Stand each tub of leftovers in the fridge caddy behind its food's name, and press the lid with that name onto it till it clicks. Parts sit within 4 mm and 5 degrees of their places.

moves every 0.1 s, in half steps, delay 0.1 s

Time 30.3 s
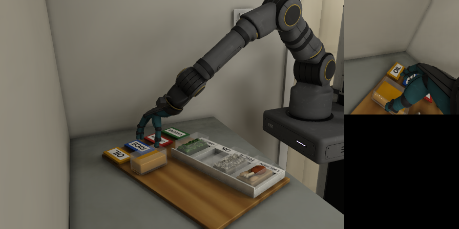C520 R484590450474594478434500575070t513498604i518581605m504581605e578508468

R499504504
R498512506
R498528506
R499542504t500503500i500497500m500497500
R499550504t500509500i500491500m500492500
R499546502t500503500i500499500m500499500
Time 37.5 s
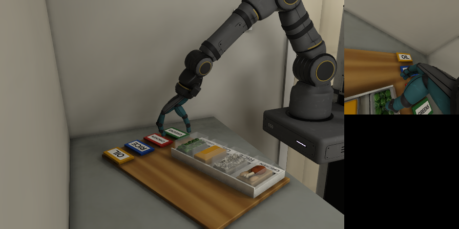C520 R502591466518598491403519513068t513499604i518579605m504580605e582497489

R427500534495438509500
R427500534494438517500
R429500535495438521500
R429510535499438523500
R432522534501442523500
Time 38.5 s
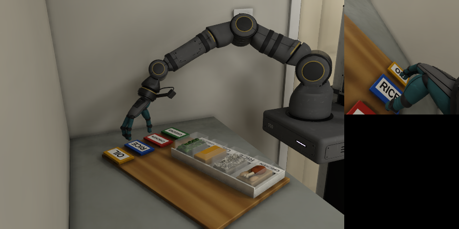C520 R473599480501600500424501435068t513499604i518579605m504580605e561524516

hold
R500504500
hold
hold
hold
R502504501501500503500
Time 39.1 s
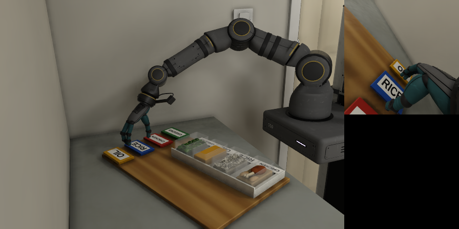C520 R472603480500600500425500434068t513499604i518579605m504580605e560526517

R502512501
R502524501
R500534500t500503500i500496500m500497500
R500532500t500505500i500494500m500492500
R499522502t500505500i500494500m500490500
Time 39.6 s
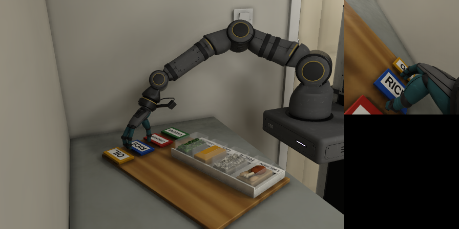C520 R472607480499600500425500434064t513501604i518577605m504578605e560528517

Rt500505500i500494500m500495500
R500504500t500505500i500495500m500496500
Rt499500500i500499500m499500500
Rt500512500i500493500m500496499
Rt501523498i500486499m500492499
R500498500t502529495i499482498m500490498
R503490499500498500500t502526496i499484498m500491499
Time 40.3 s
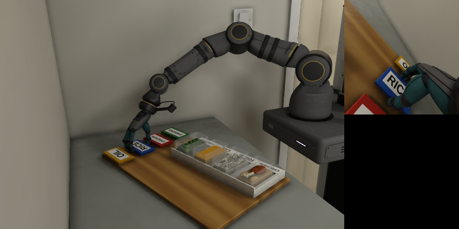C520 R472609480499600500425500434051t513506605i518570605m504570605e559529517

R510476495500494500500t502524496
R534444480500478500500t501521498i500486499
R563416462500460500500t501518498i500487499m500492499
R593406445500440500500t500516498i500489499m500493499
R614414433501426498500t500515499i500490499m500494499
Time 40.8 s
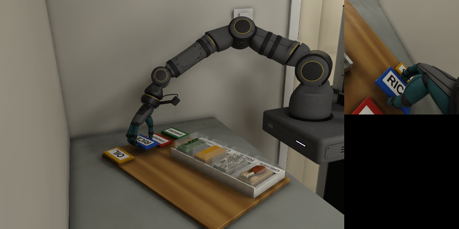C520 R478601477499600500433500426050t513507605i518570605m503570605e562524519

R627442425501418498500t500514499i500491499m500495499e532474530
R629470424499414497500e519490524
R631488424499414497500e508500515
R629496424499414497500
R630498422499416497500
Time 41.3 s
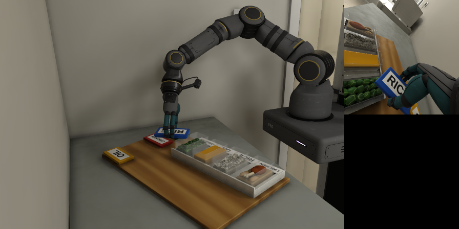C520 R504589461499600500487500401051t513506605i518570605m503570605e569517524

R630500422499416497500
R629500424501416498500
R624500428501420498500
R600502441501434498500
R571506459499452497500
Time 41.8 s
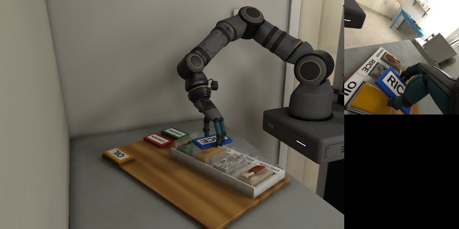C520 R533589444499600500549501413051t513506605i518570605m503570605e567517520

R539512477498474499500
R518518491
R505514497
hold
hold
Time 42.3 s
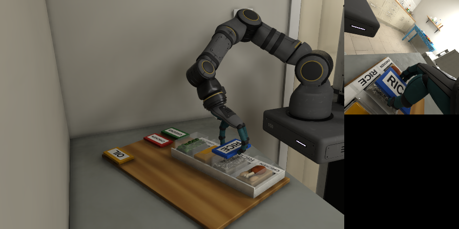C520 R543592438499600499566500425051t513506605i518570605m503570605e564519517

hold
R497506503501498498500
R496512505503498499500
R496512505
hold
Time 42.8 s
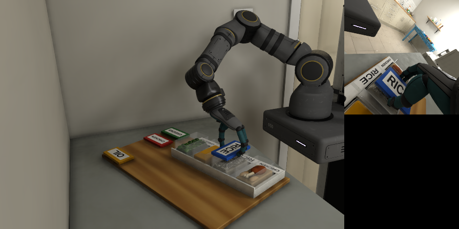C520 R542594438500600500567500426051t513506605i518570605m503570605e564520517

R499504502
R499506502t501511500i499493500m501496500
R499508502t500504500i500498500m500499500
R498508499t500499500i500501500m500501500
R498506499t500499500i500501500m500501500
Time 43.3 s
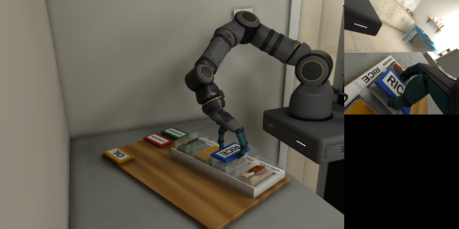C520 R542595439500600500567500426052t513505605i518571605m503571605e563521517

Rt500498500i500501500m500502500
Rt500498500i500502500m500502500
R500498500t500496500i500506500m500505500
R500486500t500498500
R500474500t500503500i500496500m500496500
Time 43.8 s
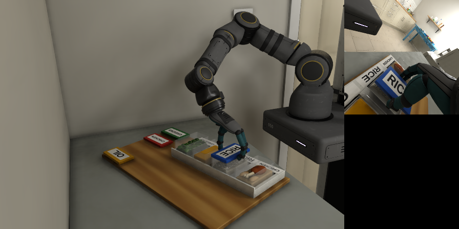C520 R542596439500600501567500426061t513502605i518576605m503575605e563521516

R499474502t500510500i500488500m500489500
R499484502t500511500i500488500m500488500
R499494502500502500500t500510500i500495500m500495500
R498498499t500503500i500497500m500497500
Rt500503500
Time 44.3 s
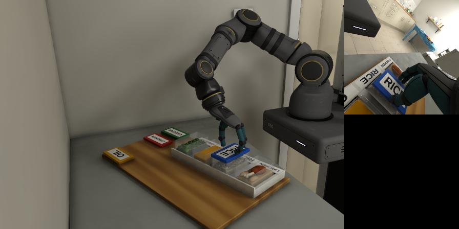C520 R542592439500600501567501425039t513513605i518565605m503565606e564519517

R498498499499502497500i500497500m500498500
R499500502t500508499i500493499m500496499
R499504502500502500500t500501500i500499500m500499500
R500514500i500502500m500501500
R500522500
R500522500
